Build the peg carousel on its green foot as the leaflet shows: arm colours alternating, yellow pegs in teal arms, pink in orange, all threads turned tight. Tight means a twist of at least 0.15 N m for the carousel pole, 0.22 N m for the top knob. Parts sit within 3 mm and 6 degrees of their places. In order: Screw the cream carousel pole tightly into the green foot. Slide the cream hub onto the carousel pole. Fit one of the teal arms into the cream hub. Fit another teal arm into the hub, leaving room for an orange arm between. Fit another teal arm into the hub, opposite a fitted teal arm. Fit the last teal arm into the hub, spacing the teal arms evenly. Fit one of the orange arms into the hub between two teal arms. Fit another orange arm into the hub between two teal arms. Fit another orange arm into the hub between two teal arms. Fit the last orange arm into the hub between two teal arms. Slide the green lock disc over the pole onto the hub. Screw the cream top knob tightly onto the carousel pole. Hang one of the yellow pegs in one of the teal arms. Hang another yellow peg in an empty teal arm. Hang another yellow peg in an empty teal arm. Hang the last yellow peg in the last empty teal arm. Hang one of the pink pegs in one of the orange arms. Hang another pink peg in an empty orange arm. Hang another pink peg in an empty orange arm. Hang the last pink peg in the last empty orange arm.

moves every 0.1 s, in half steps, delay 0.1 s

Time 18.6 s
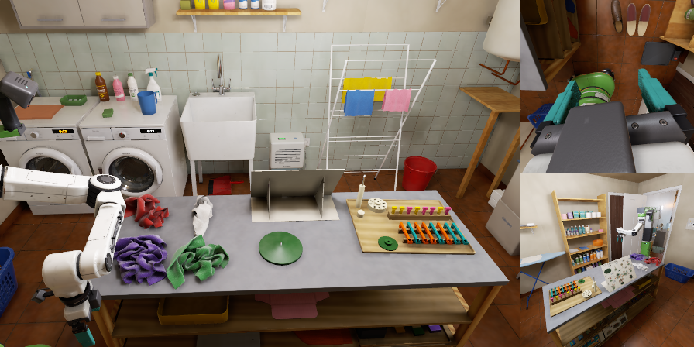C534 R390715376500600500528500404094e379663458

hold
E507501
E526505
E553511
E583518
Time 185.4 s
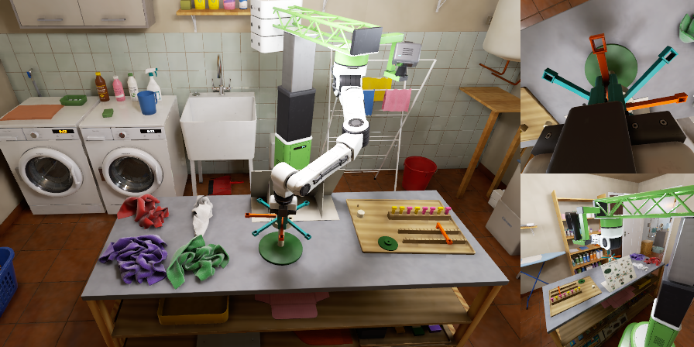C534 R524720481500600500400500507009e590643527

R501508502
R501510502
R500510500
R500510500
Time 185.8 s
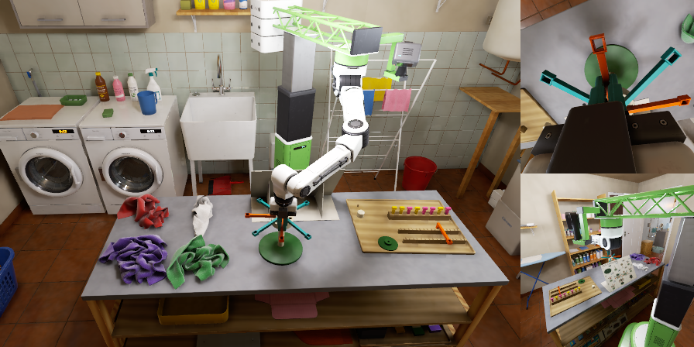C534 R524722481500600500400500507009e590644527

R500508500
R500508500
R500508500
R500508500
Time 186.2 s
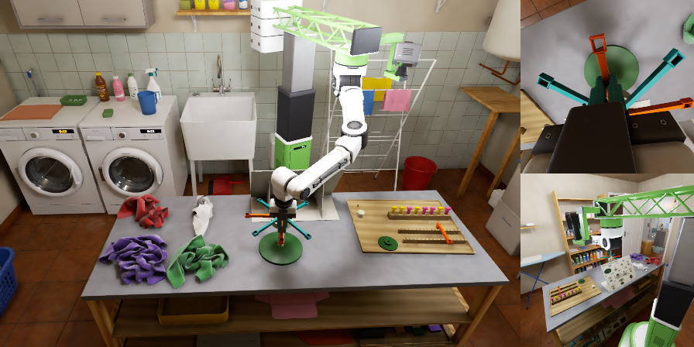C534 R524724481500600500400500507009e590645527

hold
R500502500
hold
hold
R500500500500500500515
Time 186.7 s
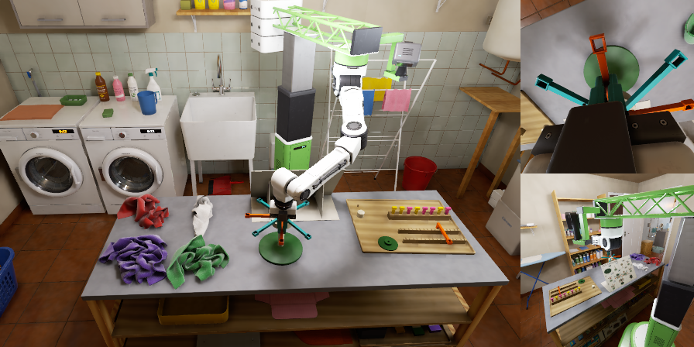C534 R524725481500600500400500507009e589646527

hold
hold
hold
hold
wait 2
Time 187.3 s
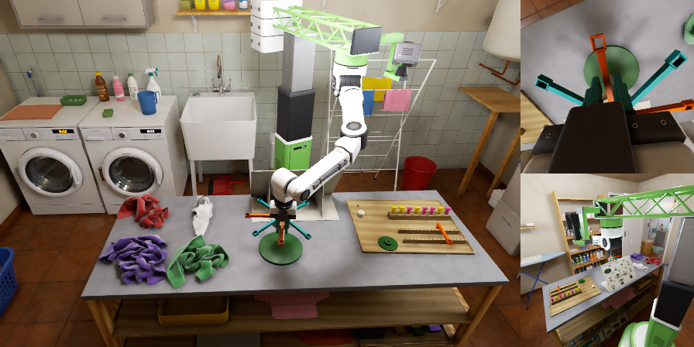C534 R524725481500600500400500507024e589646527

hold
R500490500
R500472500
R507462502e515474493
R519464507e529472493
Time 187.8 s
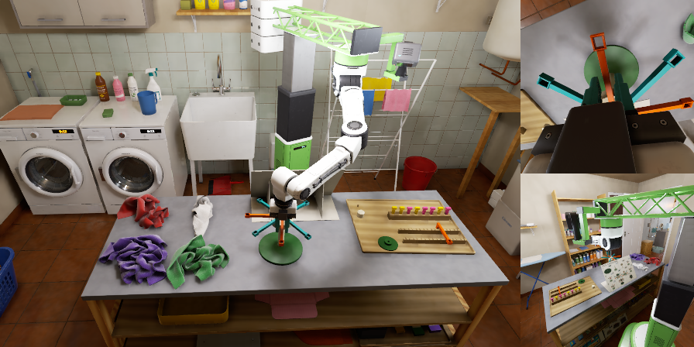C534 R524724481500600500400500507024e590645527

R544478511e553480494
R573492517
R597504521500498500500
R613512525e615496511
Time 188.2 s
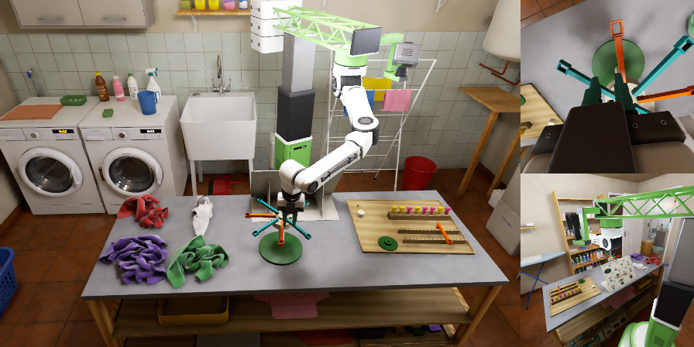C534 R533718484500600500400500507024e601640526

R620518527e616496520
R622520528e612500527
R622522528502498499500e608506536
R622522528e601506541
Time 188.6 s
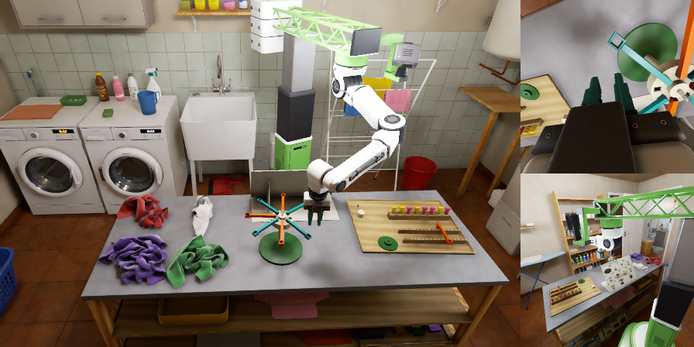C534 R558721489500600499400500506024e627640530

R621524528e597502546
R622524528e592504552
R622524526500498500500e588506558
R620524526e583504562
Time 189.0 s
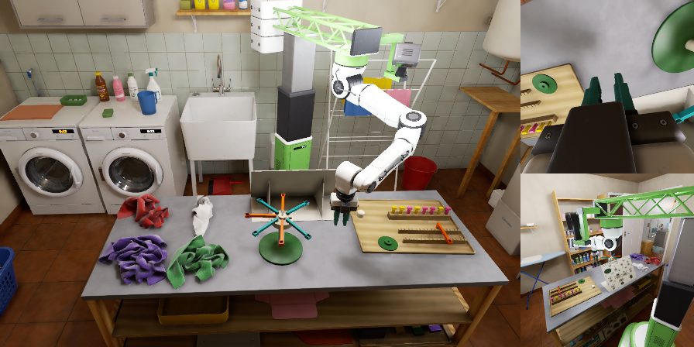C534 R581726494500600500400500505024e648641540

R621524528e578502565
R622522528502498499500e570502566
R622524526e564504570
R620524526e558504570
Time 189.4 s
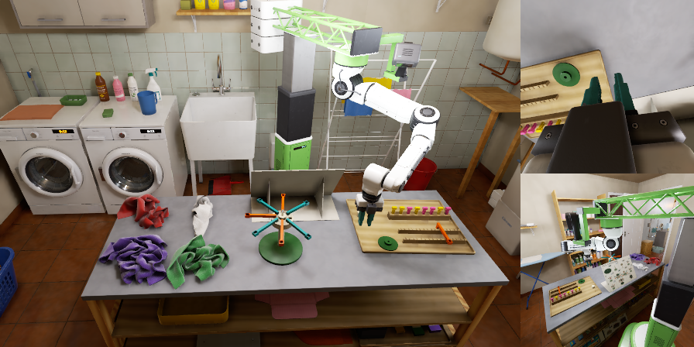C534 R611732501500600500400500503024e666641554

R621524528500498500500e552506569
R622522526e549506573
R622524528e541506569
R622524526e533508563
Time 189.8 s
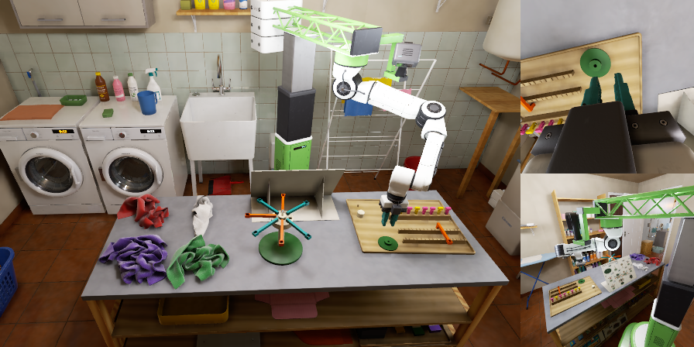C534 R637737507499600500400499502024e677643570

R620522526499498498500e527510558
R621524528e523516558
R621524528500498500500e518516549
R622524526
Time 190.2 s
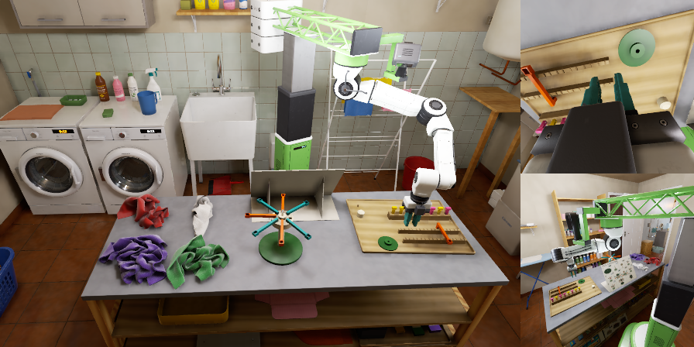C534 R664742512500600500400500501024e683645583

R620524526
R620524526
R611526525499498498500e499524515
R595530522e495524504
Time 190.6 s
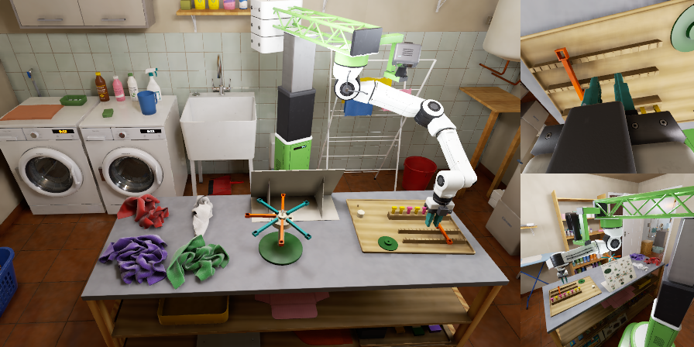C534 R690747518499600500400499501024e685651591

R568528516e492524496
R537528509
R515520501
hold
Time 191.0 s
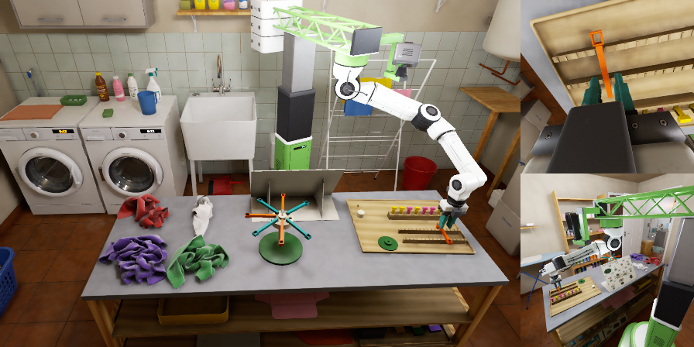C534 R705754522500600500400500500024e684656591

hold
R500498500
hold
R500508500
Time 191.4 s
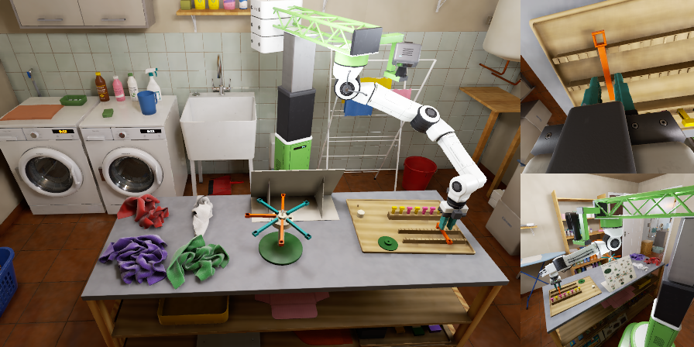C534 R706755522500600500400500500024e683657591

R500524500
R498532501
R498528501
R500516500500500500476
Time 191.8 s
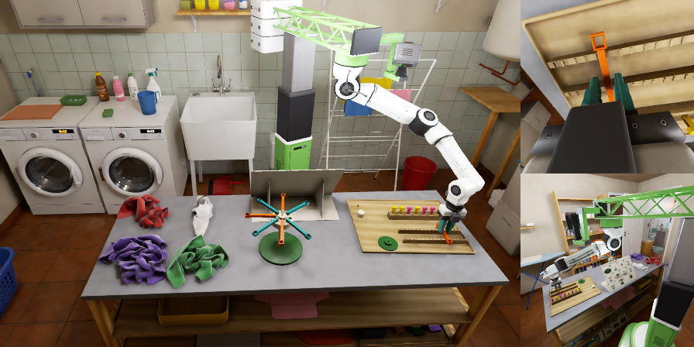C534 R706760522500600500400500500024e682660590

R500508500
R499502498
hold
R500500500
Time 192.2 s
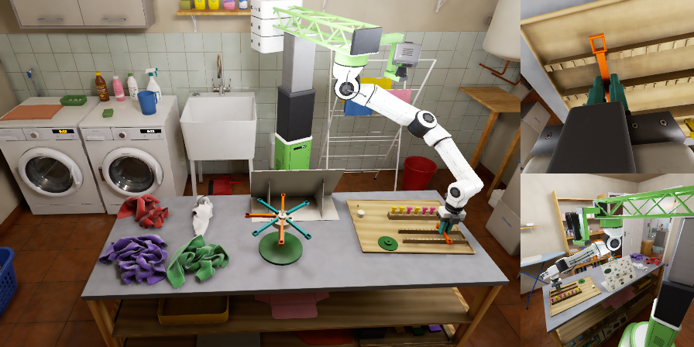C534 R706762522500600500400500500012e681662589

hold
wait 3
R501478502
R500458500
R496448499
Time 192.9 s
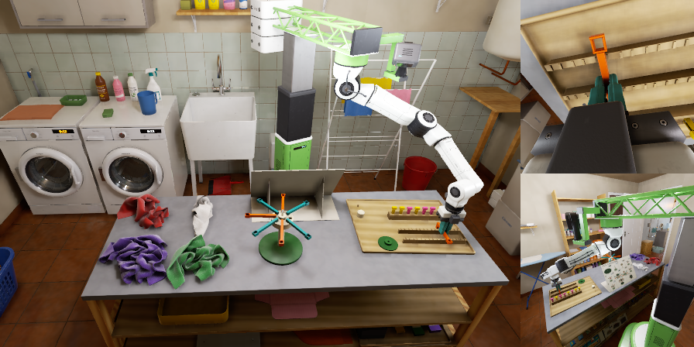C534 R706761522500600500400500500009e681661589

R486454496e516464510
R464456486500496500500e513462502
R434460477500492500500e509464495
R406462469501482502500e503466484
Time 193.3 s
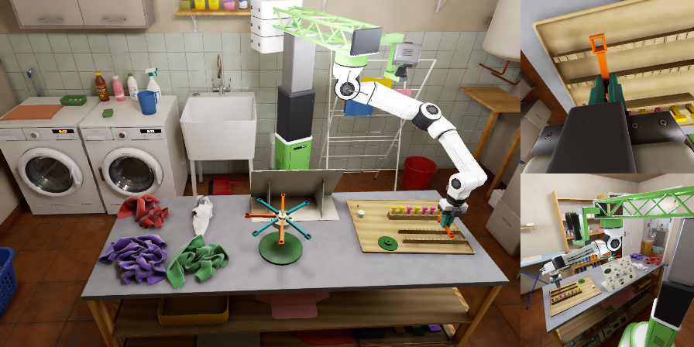C534 R702750520500600500400500499009e685653592

R388462465501472502500e499466471
R377464464501464502500
R374466467500462500500
R374468469500460500500e485478452
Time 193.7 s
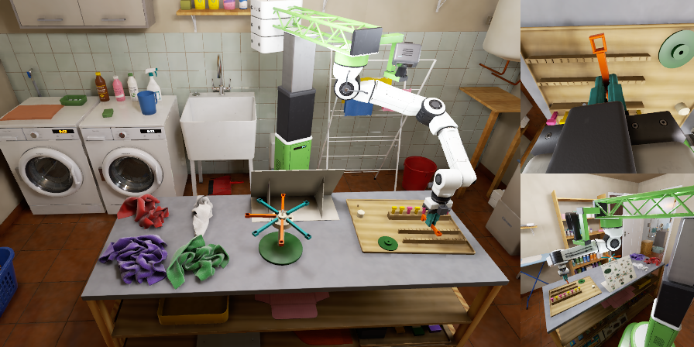C534 R679742513500600500402500480009e685646587

R374468469501460502500e480476445
R373468472501460502500e475482441
R372466476500462500500e473484443
R373466478500462500500e465488438
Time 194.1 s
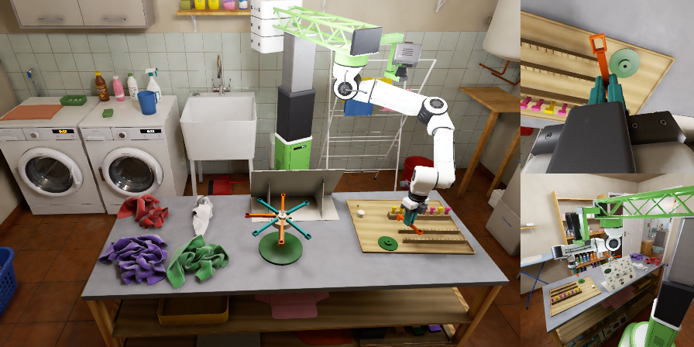C534 R652736507500600500412500452009e681641576

R372468480501460502500e460488435
R372466480501460502500e453488431
R371468485500460500500e449490432
R372468487500460500500e442490432
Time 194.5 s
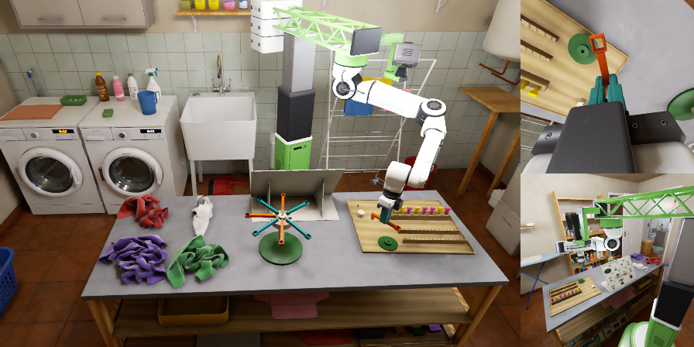C534 R624728502500600500429500429009e672638562

R370468489500462500500e437496434
R371466491500462500500e434494437
R370468496501460502500e425494438
R371468497499460503500e423492443
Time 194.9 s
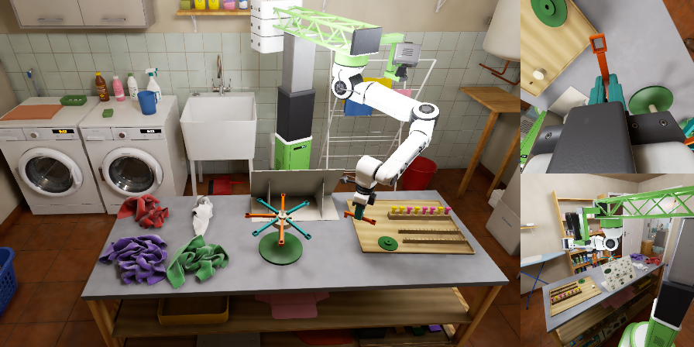C534 R597721500500600500453500412009e659637547

R371468497498462501500e415490443
R370468502500462500500e407490446
R373468503500466500500
R384474506500474500500
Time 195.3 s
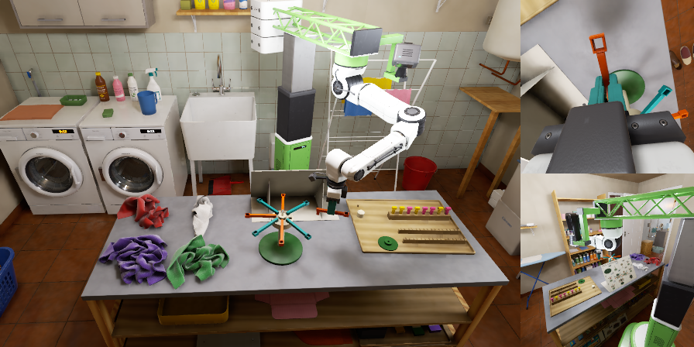C534 R568715499500600500480500402009e640635535

R399486505500484500500
R430502506500492500500
R461516504
R485528500e482514497
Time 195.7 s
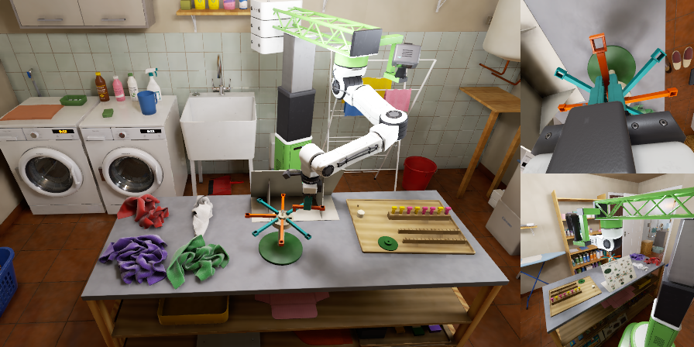C534 R547712500501600500494500400009e623636528

R496534499e489512499
R498522501
R501508502
hold
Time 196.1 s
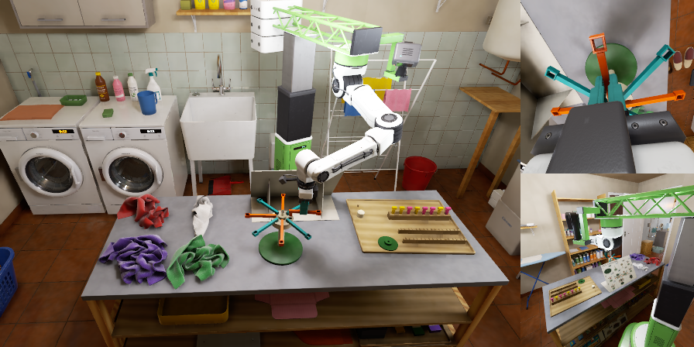C534 R545718501500600500494500400009e620638528

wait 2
R500502500
R498506501
R498510501
R500510500
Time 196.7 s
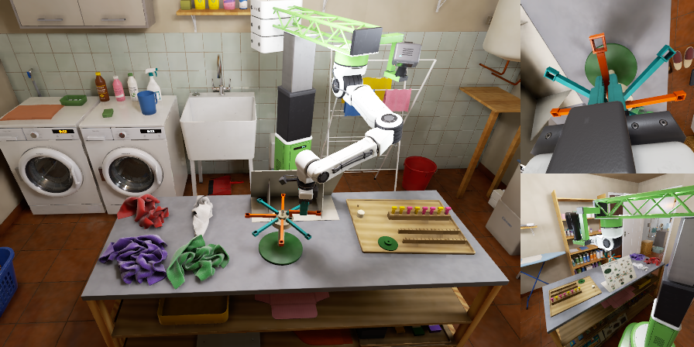C534 R545718501500600500494500400009e620639528

R500510500
R500508500500498500500
R501508502
R501508502
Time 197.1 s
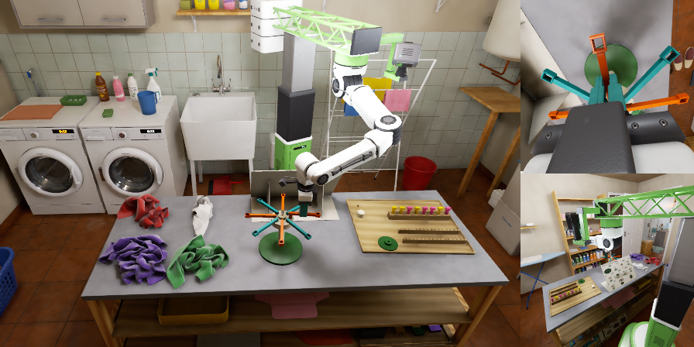C534 R545721500500600500494500400009e620640528

R500510500
R500510500
R500510500
R500508500
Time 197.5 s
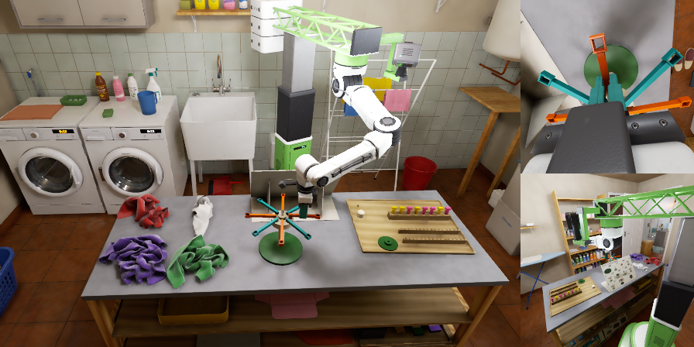C534 R545723501500600500495500400009e619642528

R500508500
R501508502
R501506502
R500502500
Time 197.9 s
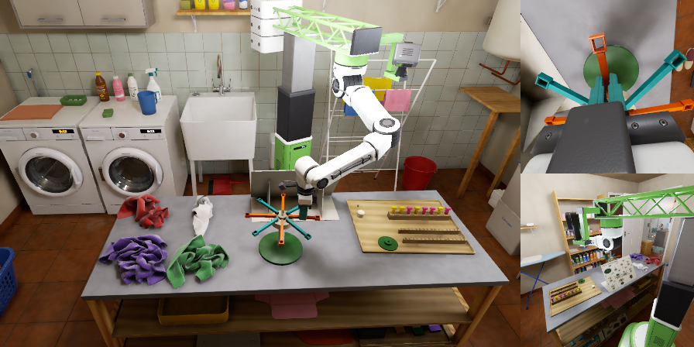C534 R545725501500600500495500400009e619643528

hold
hold
R500500500500500500515
hold
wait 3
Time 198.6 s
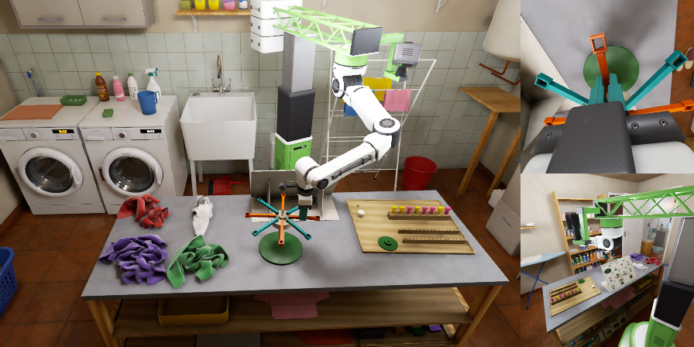C534 R545725501500600500495500400009e619643528

hold
R500496500
R500480500
R503464501500500500524
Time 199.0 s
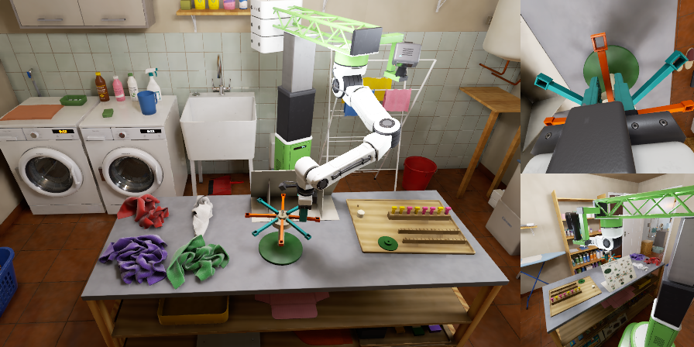C534 R545725500500600500495500400024e619643528

R511462503e515472500
R527468504
R559480506
R588494507
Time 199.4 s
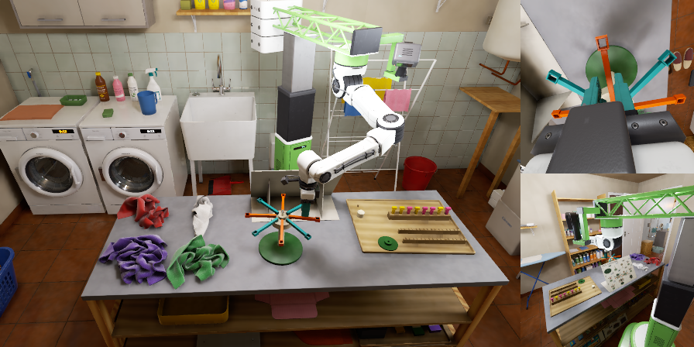C534 R548718501500600500495500400024e623638529

R608508509e593492535
R615522511e596494543
R619532512
R618542513500500500500
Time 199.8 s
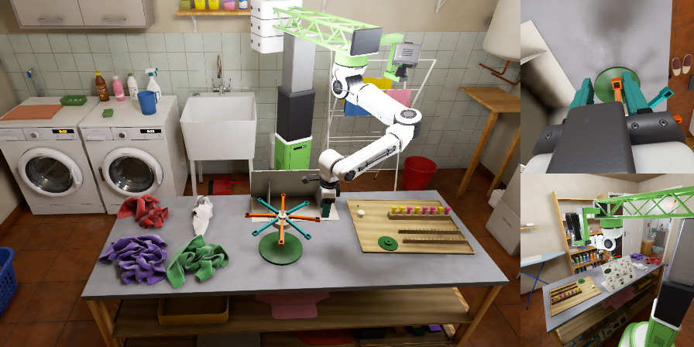C534 R570719503500600500495500400048e642637536

R615548511e580518558
R612552510e566516554
R612556510e560520556
R611558512e557524559
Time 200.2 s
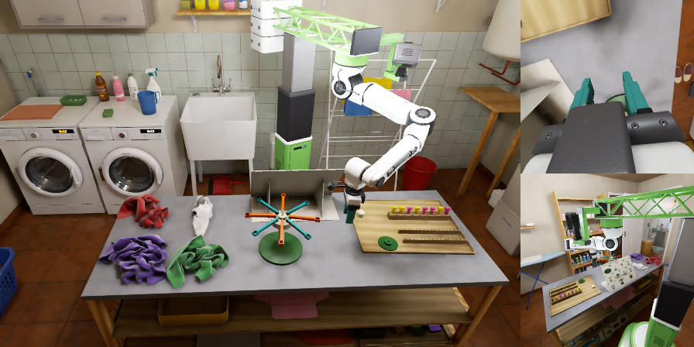C534 R595729505500600500494500400048e659641548

R611556511e550522557
R611556511e544526557
R609558511e537530555
R607558512e532526553
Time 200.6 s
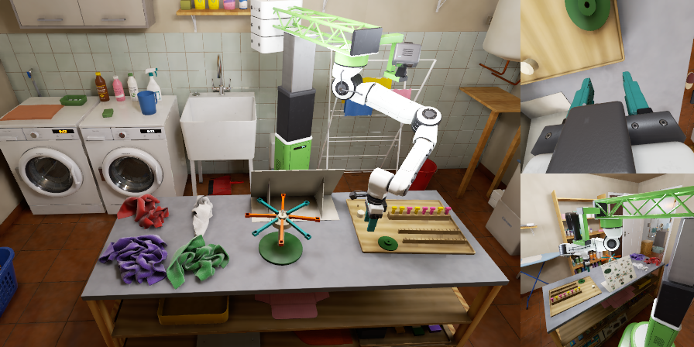C534 R619742507500600500494500400048e670646561

R594556510e522526541
R578552506
R547542504
R524532503
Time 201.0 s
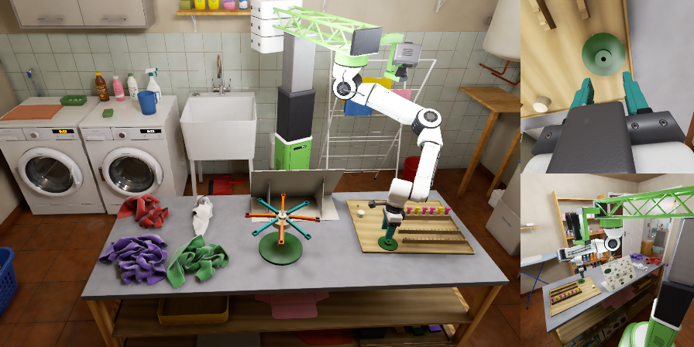C534 R639754509500600500494500400048e675652570

R509518501
hold
hold
hold
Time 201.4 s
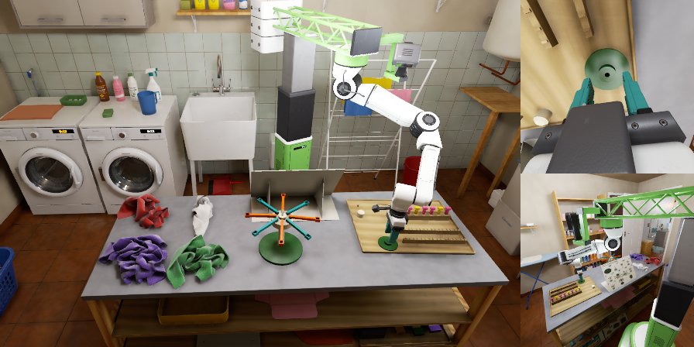C534 R643759510500600500495500400048e675655571

hold
hold
R497498499
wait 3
R501520502
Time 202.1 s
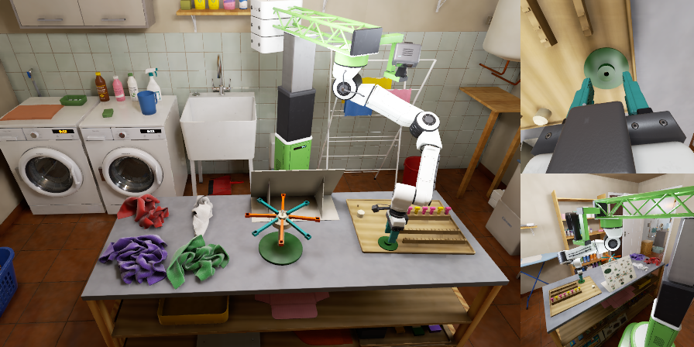C534 R642758509500600500495500400048e675655571

R501540502
R501540502
R500528500500500500471
R500516500
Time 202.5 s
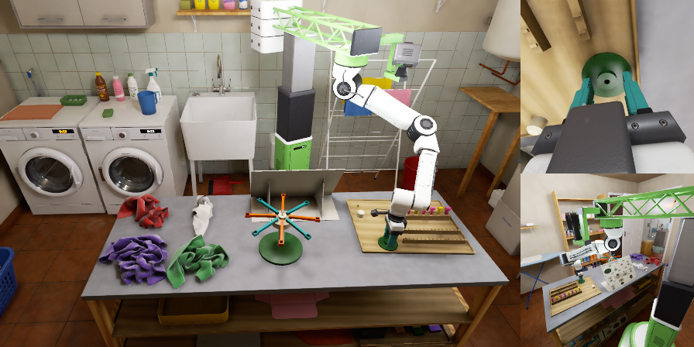C534 R642765510500600500495500400048e673660571

R500506500
hold
hold
R500500500
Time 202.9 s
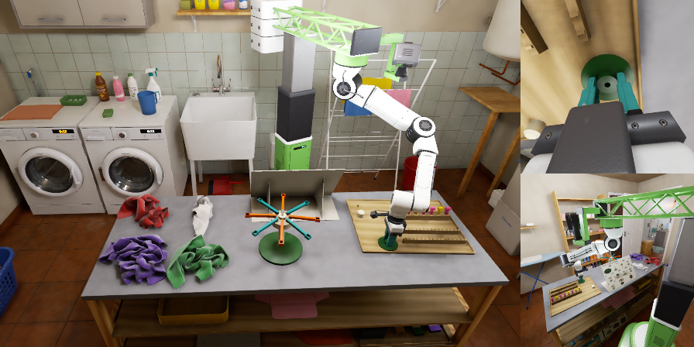C534 R642767510500600500495500400031e672662571

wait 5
R501502502
Re499496496
hold
hold
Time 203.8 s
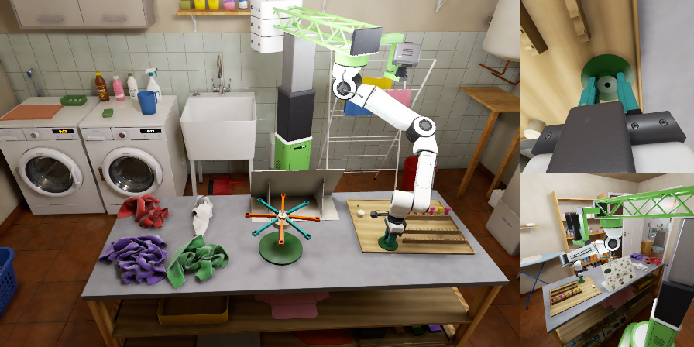C534 R642767510500600500495500400031e672661571

hold
R501482502
R501460502
R500448500
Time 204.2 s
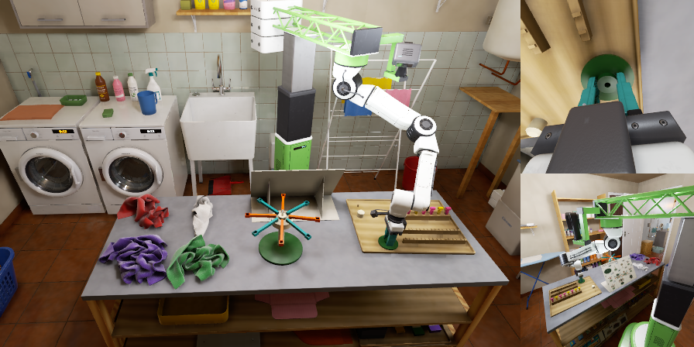C534 R642764510500600500494500400031e673660571

R496448499e515460501
R476446497
R453446496
R425444495
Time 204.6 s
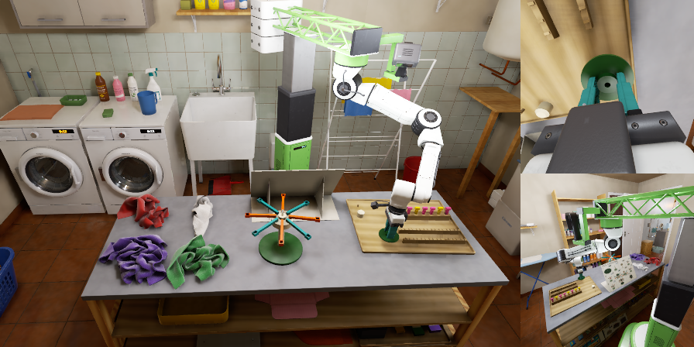C534 R639753510500600500495500400031e676652571

R405440493e480468458
R393438493e470466447
R389438494e463468443
R388438492500500500500e456476443
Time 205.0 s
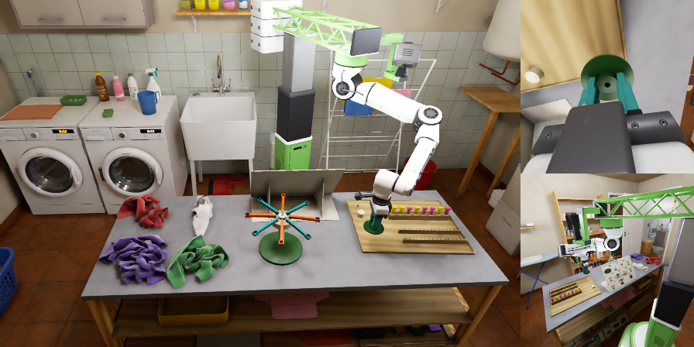C534 R618740508500600500494500400031e672646562

R388440492e449476441
R386440493e446478442
R386442493e437480441
R384446493e430476440
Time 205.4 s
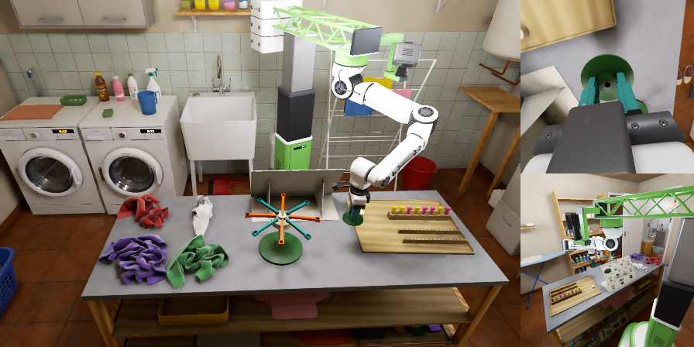C534 R594727506500600500495500400031e661640550

R384448491
R382454492
R380460492e410486449
R378464493e401484452
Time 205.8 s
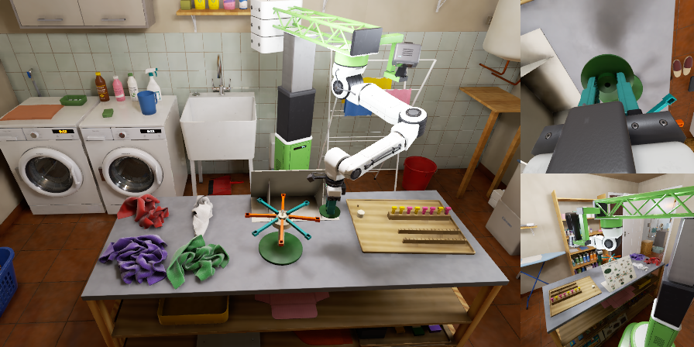C534 R569717505500600500495500400031e644636537

R375468492e394494458
R375474492e395498467
R380480492e393498474
R393486493e397498481
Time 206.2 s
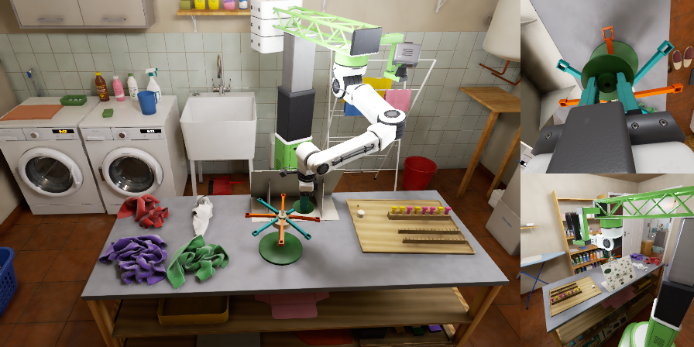C534 R545711503500600501495501400031e622634528

R410496495
R442506498
R470514499
R489510497
